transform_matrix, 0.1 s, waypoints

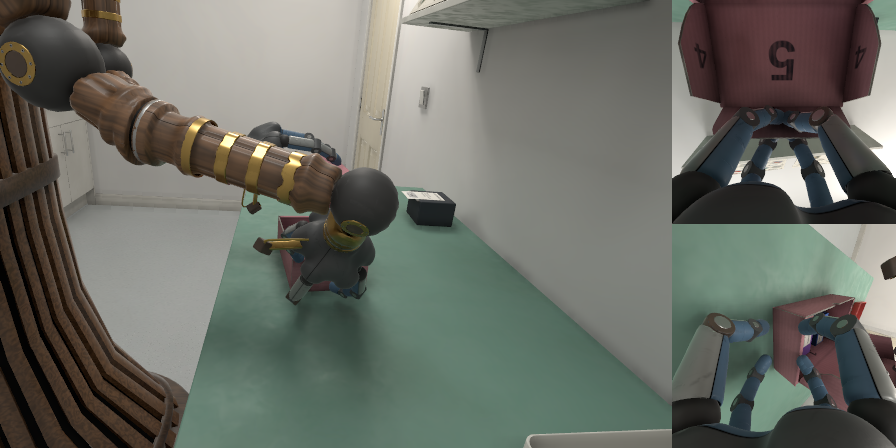R 563 -204 924, -9 70 -70, 62 59 52, 66, tips 0 -42 179, 41 0 179, 0 43 179, -42 0 178. L 591 -47 1084, 99 13 -10, -16 69 -70, 4, tips 0 9 177, 11 0 178, -1 -14 178, -12 -3 179. Base. Camera 483 -849 1266, 15 92 -36, 99 -12 9
right matrix: -0.783 0.616 -0.087 0.563 0.389 0.594 0.704 -0.204 0.485 0.518 -0.705 0.924; gripper: 0.066; thumb: 0.000 -0.042 0.179; index: 0.041 0.000 0.179; middle: 0.000 0.043 0.179; ring: -0.042 0.000 0.178
left matrix: 0.025 -0.164 0.986 0.591 -0.710 0.691 0.133 -0.047 -0.703 -0.704 -0.099 1.084; gripper: 0.004; thumb: 0.000 0.009 0.177; index: 0.011 0.000 0.178; middle: -0.001 -0.014 0.178; ring: -0.012 -0.003 0.179
base: 0.000 0.000 0.000

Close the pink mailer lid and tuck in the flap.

right matrix: -0.769 0.631 -0.096 0.562 0.408 0.602 0.686 -0.204 0.491 0.489 -0.721 0.915; gripper: 0.050; index: 0.042 0.001 0.179; middle: -0.015 0.025 0.172
left matrix: 0.159 -0.015 0.987 0.619 -0.695 0.708 0.123 -0.044 -0.701 -0.706 0.102 1.069; gripper: 0.000; thumb: 0.000 0.000 0.171; index: -0.008 0.000 0.165; middle: 0.000 0.005 0.167; ring: 0.010 0.000 0.165
